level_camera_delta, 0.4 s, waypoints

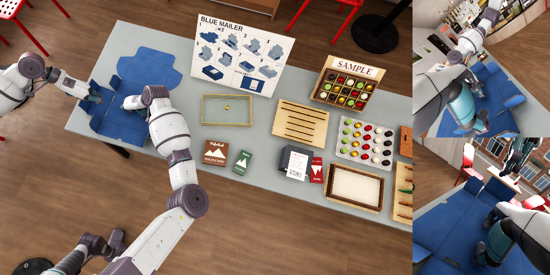R -300 1136 462, -2 100 -1, -96 -1 27, 23, tips 24 28 132, 25 89 133, 9 54 91. L -463 1005 467, 18 98 4, -95 17 28, 32, tips 23 -19 139, 25 -90 135, 9 -54 92. Base. Camera 1936, 2 96 29, 100 -2 0

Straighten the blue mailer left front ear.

R501512499500500500503t500499502i499502502m500500500 L476530437516503495495t501495494i500500500m500500500 B500500500
